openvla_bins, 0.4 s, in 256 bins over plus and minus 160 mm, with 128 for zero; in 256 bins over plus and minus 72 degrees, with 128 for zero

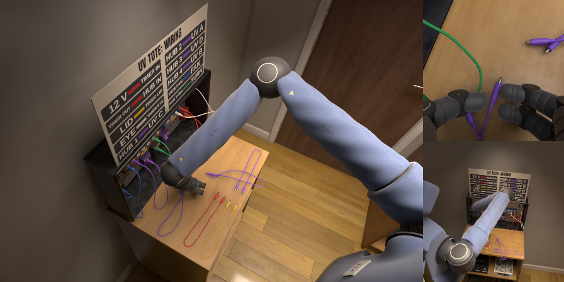R -102 204 1242, 5 26 96, 96 26 -12, 14, tips 0 -19 158, 15 18 160, -15 18 160. Base. Camera 1132, 7 -61 -79

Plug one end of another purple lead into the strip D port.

127 133 133 128 128 128 25 128 128 128 128 128 128 128 128 128 128 128 128
